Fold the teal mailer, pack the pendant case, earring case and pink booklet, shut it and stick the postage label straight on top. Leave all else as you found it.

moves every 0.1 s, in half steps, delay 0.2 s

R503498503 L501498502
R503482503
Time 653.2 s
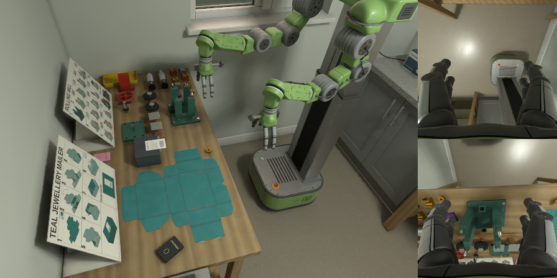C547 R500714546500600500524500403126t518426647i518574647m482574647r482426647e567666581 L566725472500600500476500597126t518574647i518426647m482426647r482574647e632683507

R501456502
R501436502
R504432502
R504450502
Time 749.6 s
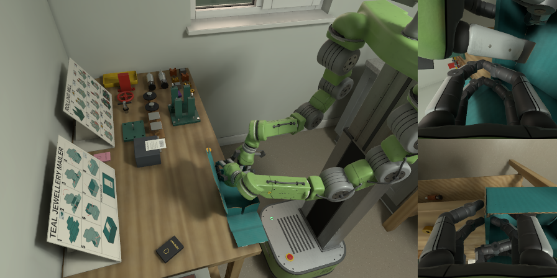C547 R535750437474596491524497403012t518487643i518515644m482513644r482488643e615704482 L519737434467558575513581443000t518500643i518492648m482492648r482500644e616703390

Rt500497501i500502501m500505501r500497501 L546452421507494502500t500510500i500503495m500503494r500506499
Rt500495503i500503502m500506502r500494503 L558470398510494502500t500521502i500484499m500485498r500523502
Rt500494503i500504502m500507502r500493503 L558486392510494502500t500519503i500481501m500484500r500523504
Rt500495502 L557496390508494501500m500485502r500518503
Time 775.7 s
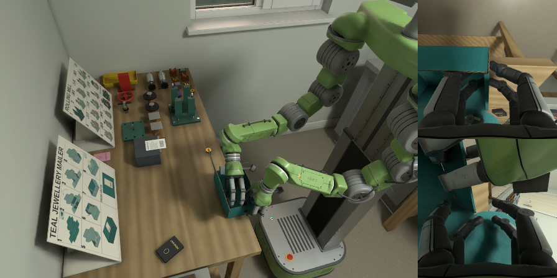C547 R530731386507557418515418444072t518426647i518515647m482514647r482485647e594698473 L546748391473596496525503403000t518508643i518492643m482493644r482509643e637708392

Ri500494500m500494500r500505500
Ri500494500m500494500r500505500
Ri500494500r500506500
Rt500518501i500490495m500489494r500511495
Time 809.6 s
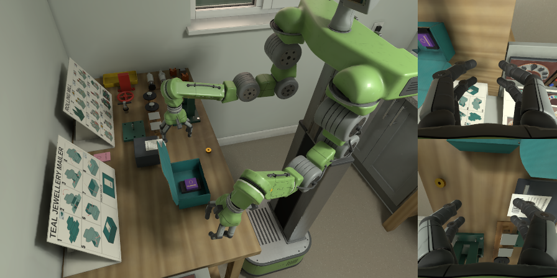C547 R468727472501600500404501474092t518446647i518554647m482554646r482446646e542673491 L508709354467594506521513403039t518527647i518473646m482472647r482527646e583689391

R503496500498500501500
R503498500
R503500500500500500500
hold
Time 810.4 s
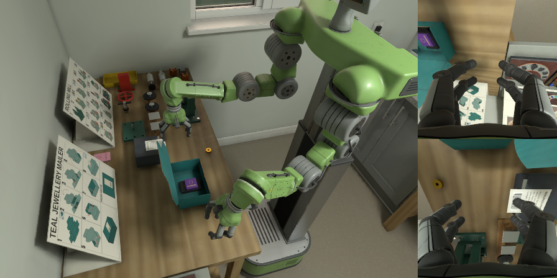C547 R467727472500600500403500474092t518446647i518554647m482554646r482446646e541673491 L508709354467594506521513403039t518527647i518473646m482472647r482527646e582689391

B543489501
B549487501
B552487500
B553487500
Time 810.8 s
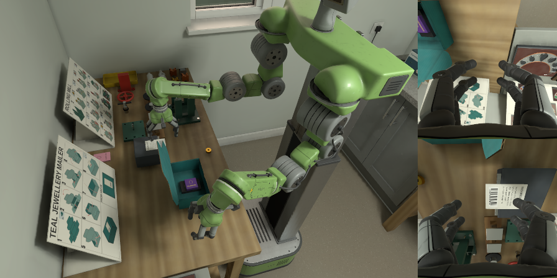C547 R450727472500600500403500474092t518446647i518554647m482554646r482446646e527673491 L492709354467594506522513403039t518527647i518473646m482472647r482527646e568689391

B551487501
B547488501
B540490501
B532492500
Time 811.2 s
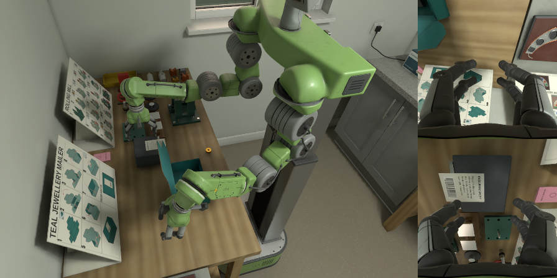C547 R425727471501600500403500474092t518446647i518554647m482554646r482446646e500673490 L466710353467594505522513403039t518527647i518473646m482472647r482527646e541689390

B523494500
B512497500
hold
hold
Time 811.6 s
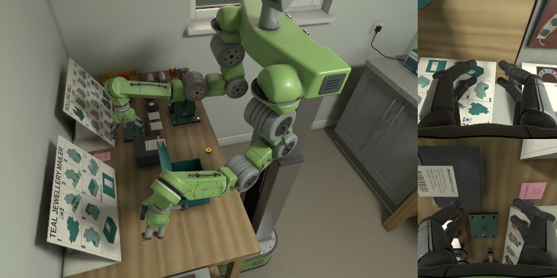C547 R414728471501600500403501474092t518446647i518554647m482554646r482446646e490673490 L456710353467594505522513403039t518527647i518473646m482472647r482527646e531689390

hold
hold
hold
hold
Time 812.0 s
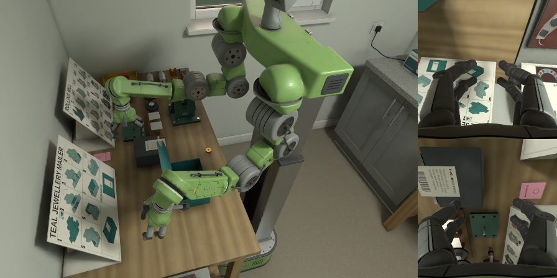C547 R415727471500600500403500474092t518446647i518554647m482554646r482446646e489673490 L457709353467594505522513403039t518527647i518473646m482472647r482527646e530689390

hold
hold
hold
hold
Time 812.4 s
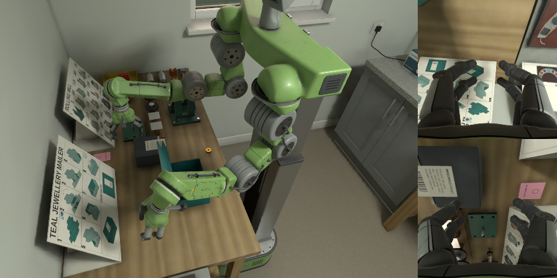C547 R414727471501600500403500474092t518446647i518554647m482554646r482446646e489673490 L456710353467594505522513403039t518527647i518473646m482472647r482527646e530689390

R460508483
R417520465
R395522457501498502500
R397524460
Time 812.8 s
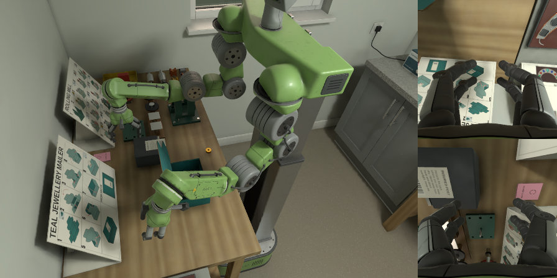C547 R407729468501600500403501474092t518446647i518554647m482554646r482446646e480672487 L457709353467594505522513403039t518527647i518473646m482472647r482527646e530689390

R409534466
R427546475
R449560485
R468568493
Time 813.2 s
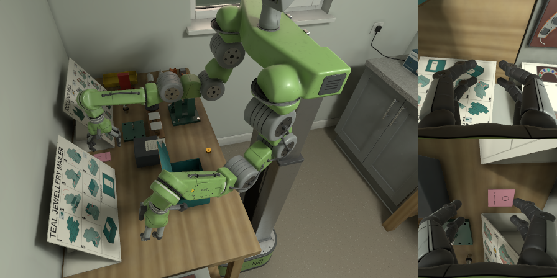C547 R389736461502600501404502473092t518446647i518554647m482554646r482446646e465669482 L456710353467594505522513403039t518527647i518473646m482472647r482527646e530689390

R485562497
R494548499
R500534500e500528500 Le496498498
R503526500
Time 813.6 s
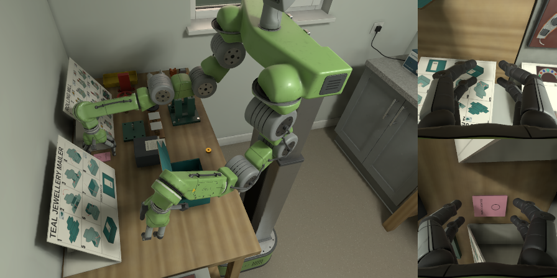C547 R383750459501600501404501473092t518446647i518554647m482554646r482446646e455671479 L456709353467594505522513403039t518527647i518473646m482472647r482527646e530689390

R503514500
hold
hold
Rt500504500i500498500m500497500r500504500
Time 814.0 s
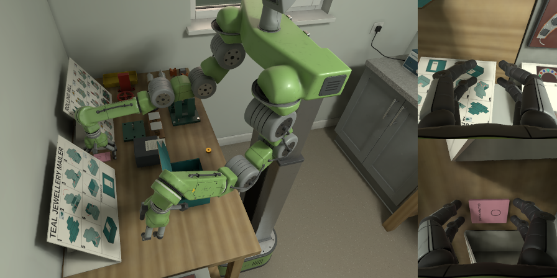C547 R382753459500600500404500473092t518446647i518554647m482554646r482446646e456675479 L456709353467594505522513403039t518527647i518473646m482472647r482527646e530688390

Rt500510500i500492500m500491500r500509500
Rt500513500i500488500m500487500r500513500
Rt500509500i500488500m500487500r500513500
Ri500488500m500489500r500511500
Rt500492500i500499500m500498500r500502500
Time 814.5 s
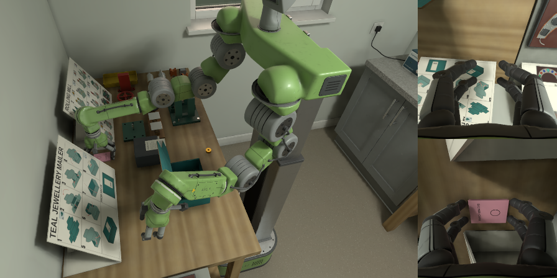C547 R382753459500600500404500473072t518457647i518545647m482544646r482457646e456675479 L456709353467594505522513403039t518527647i518473646m482472647r482527646e530688390

Rt500495500i500496500m500495500r500505500
Ri500496500r500506500
hold
hold
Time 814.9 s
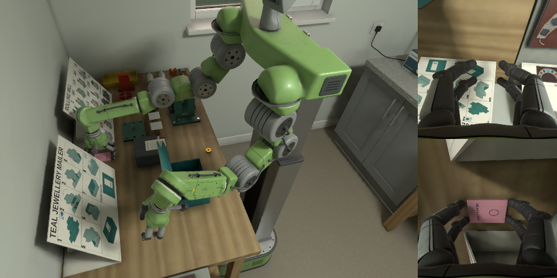C547 R382753459500600500404500473075t518452647i518544647m482543647r482456646e456675479 L456709353467594505522513403039t518527647i518473646m482472647r482527646e530688390

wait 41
R504494502
R504486502
R501468502
R501452502
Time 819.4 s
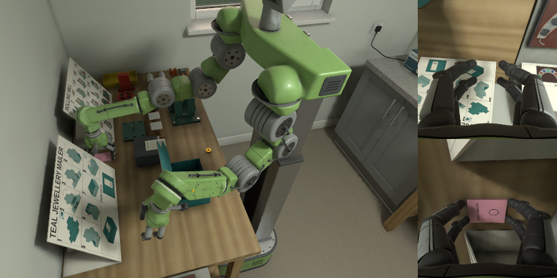C547 R383753459500600500404500473075t518452647i518543647m482542647r482457647e456675479 L456709353467594505522513403039t518527647i518473646m482472647r482527646e530688390

R501442502
R504446502
R503466500
hold
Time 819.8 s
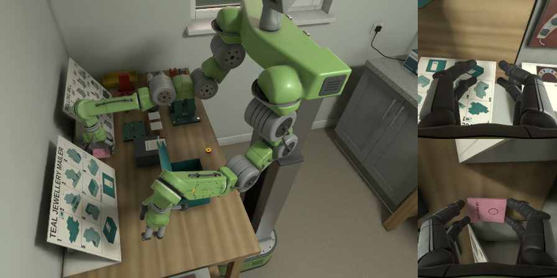C547 R383743459499600500404500473074t518452647i518543647m482541647r482457647e457672480 L456709353467594505522513403039t518527647i518473646m482472647r482527646e530688390

R501498502
hold
hold
hold
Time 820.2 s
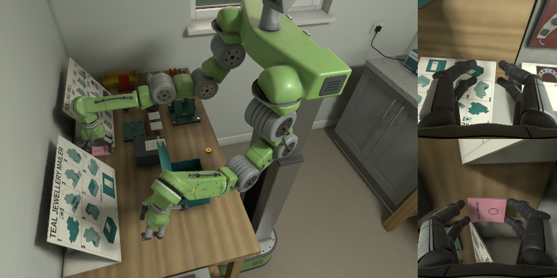C547 R382741459500600500404500473074t518452647i518543647m482541647r482457647e457670480 L456709353467594505522513403039t518527647i518473646m482472647r482527646e530688390

hold
hold
R503498500
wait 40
R518470509
R536444515
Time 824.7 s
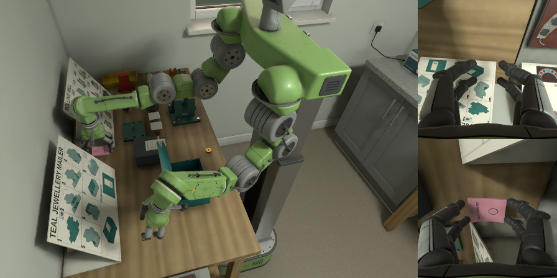C547 R383741459500600500404500473074t518452647i518543647m482541647r482457647e457670480 L456709353467594505522513403039t518527647i518473646m482472647r482527646e530688390

R553442523
R565458529
R572470534
R574478533
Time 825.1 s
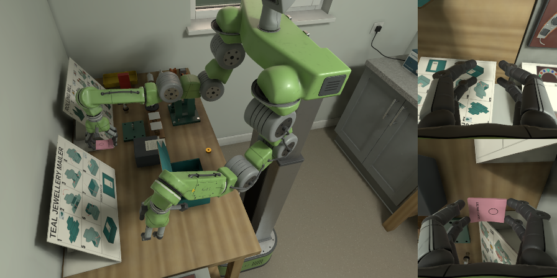C547 R392730463499600500404499473074t518452647i518543647m482541647r482457647e468670483 L456709353467594506522513403039t518527647i518473646m482472647r482527646e530688390

R574480533
R570482531
R545488523
R519496510
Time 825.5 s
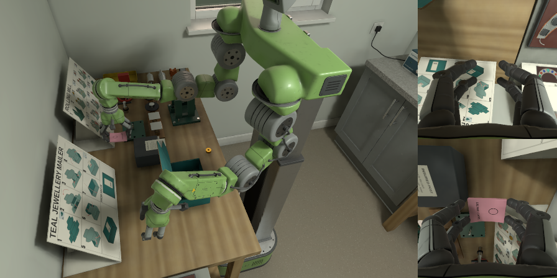C547 R405726469498600500404499473074t518452647i518543647m482541647r482457647e479671487 L456709353467594506522513403039t518527647i518473646m482472647r482527646e530688390

R504498502500500497500
R500500500
hold
hold
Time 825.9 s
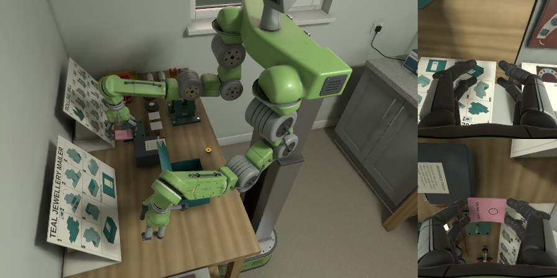C547 R409725471500600500404500473074t518452647i518543647m482541647r482457647e484671489 L456709353467594505522513403039t518527647i518473646m482472647r482527646e530688390

hold
B498501500
B496501500
B495501500
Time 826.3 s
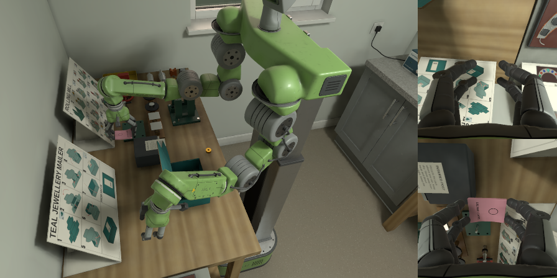C547 R409725471500600500404500473074t518452647i518543647m482541647r482457647e483671489 L456709353467594505522513403039t518527647i518473646m482472647r482527646e530688390

B494501500
B492502500
B491503500
B490503500
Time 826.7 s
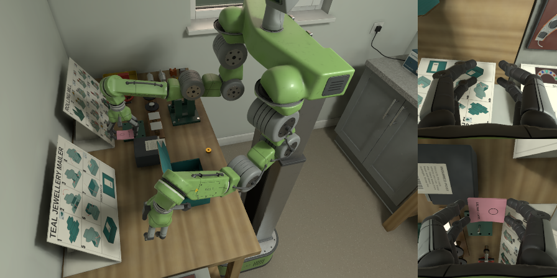C547 R411725471500600500404500473074t518452647i518543647m482541647r482457647e485671489 L458709353467594505522513403039t518527647i518473646m482472647r482527646e532688390

B490502500
B490502500
B490503500
B490503500
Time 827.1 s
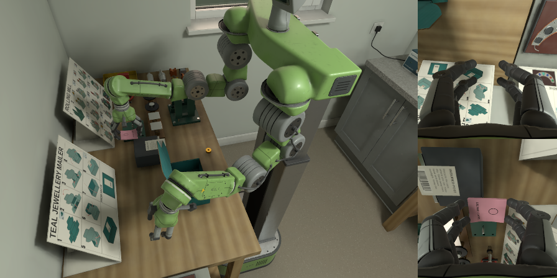C547 R416725471500600500404500473074t518452647i518543647m482541647r482457647e491671489 L463709353467594505522513403039t518527647i518473646m482472647r482527646e537688390

B491502500
B492502500
B493502500
B494501500
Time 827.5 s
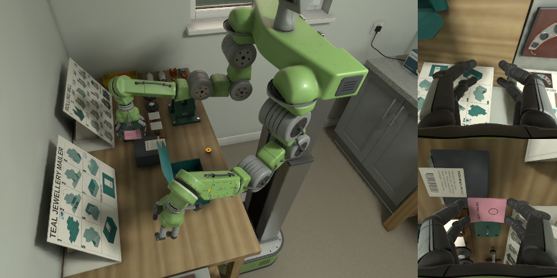C547 R419725471500600500404500473074t518452647i518543647m482541647r482457647e494671489 L467709353467594505522513403039t518527647i518473646m482472647r482527646e541688390

B495501500
hold
hold
B499500500
